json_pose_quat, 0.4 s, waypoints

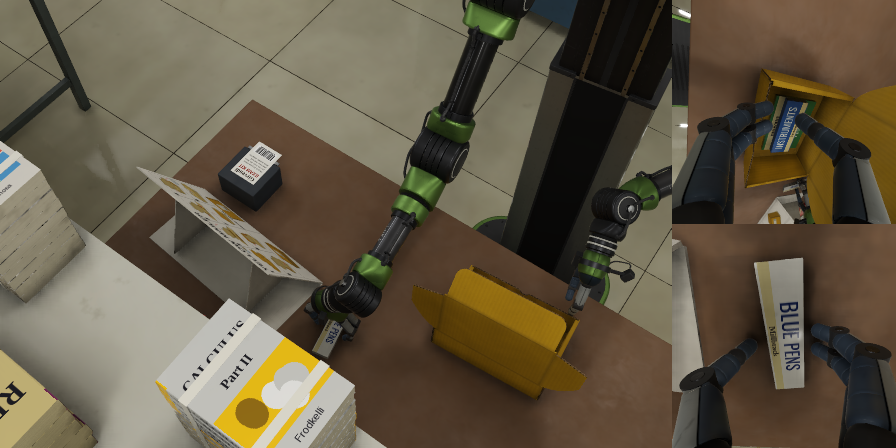R 613 -309 19, -1 1 -100, -9 100 1, 60, tips 0 -39 145, 12 38 147, -12 38 147. L 352 150 149, 34 0 -94, 93 17 34, 24, tips 0 21 145, 12 -20 147, -12 -20 146. Base. Camera 1244 136 1730, -44 -29 -85, -51 86 -3
{"right": {"position": [0.613, -0.309, 0.019], "rotation": [0.004, 0.045, -0.999, -0.005], "gripper": 0.060, "thumb": [0.000, -0.039, 0.145], "index": [0.012, 0.038, 0.147], "middle": [-0.012, 0.038, 0.147]}, "left": {"position": [0.352, 0.150, 0.149], "rotation": [0.135, 0.633, 0.754, 0.111], "gripper": 0.024, "thumb": [0.000, 0.021, 0.145], "index": [0.012, -0.020, 0.147], "middle": [-0.012, -0.020, 0.146]}, "base": [0.000, 0.000, 0.000]}

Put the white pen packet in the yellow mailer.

{"right": {"position": [0.612, -0.309, 0.012], "rotation": [0.000, 0.050, -0.999, 0.000], "gripper": 0.059, "thumb": [0.000, -0.039, 0.146]}, "left": {"position": [0.351, 0.151, 0.149], "rotation": [0.133, 0.634, 0.754, 0.107], "middle": [-0.012, -0.020, 0.147]}}
